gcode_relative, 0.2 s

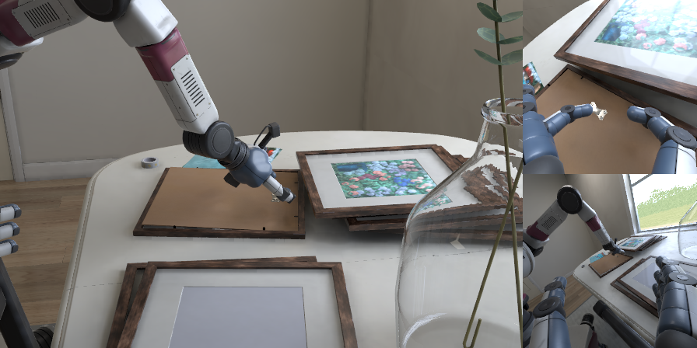R 568 -106 1038, -7 99 -7, 97 5 -24, 126, tips 0 -75 145, 23 74 147, 0 74 147, -23 74 147. L 550 570 817, 18 76 -62, 87 -42 -27, 45, tips 0 32 129, 23 -102 130, 0 -30 130, -23 -100 132. Camera 1219 -435 1333, -54 75 -38, 81 58 -1

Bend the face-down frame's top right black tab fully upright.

T2 G91 G1 X1.3 Y0.9 Z-11.1 A0.0 B-0.3 C0.2 S45.0
T2 M100 (ring) 0.0 -1.1 -1.2
